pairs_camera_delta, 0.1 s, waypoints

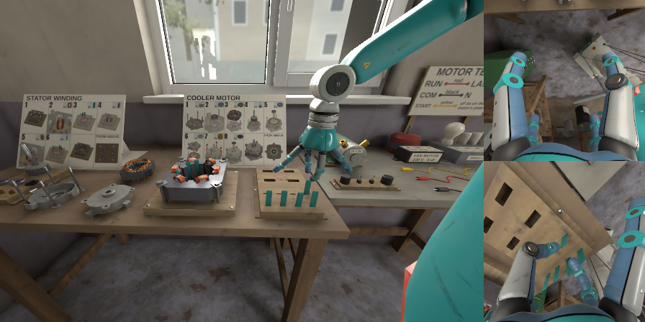R 183 32 428, 0 90 44, -3 44 -90, 23, tips 0 -18 123, 96 0 108, 0 19 123, -92 0 112. L -382 -156 21, 0 90 44, 75 -29 59, 126, tips 0 73 123, 73 0 123, 0 -73 123, -73 0 123. Head -41 26. Camera 289, 0 -90 -44

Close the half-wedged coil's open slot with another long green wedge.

R: position x=+1 y=+13 z=+9 rotation rx=+0.0 ry=-0.1 rz=-0.1 grip=-9 thumb thumb_x=+0 thumb_y=+3 thumb_z=+0 index index_x=+0 index_y=+0 index_z=+1 middle middle_x=+0 middle_y=-6 middle_z=+0 ring ring_x=-3 ring_y=+0 ring_z=-3 | L: position x=+0 y=+0 z=+1 rotation rx=+0.0 ry=-0.1 rz=-0.1 | head pan=+0.3 tilt=-0.2
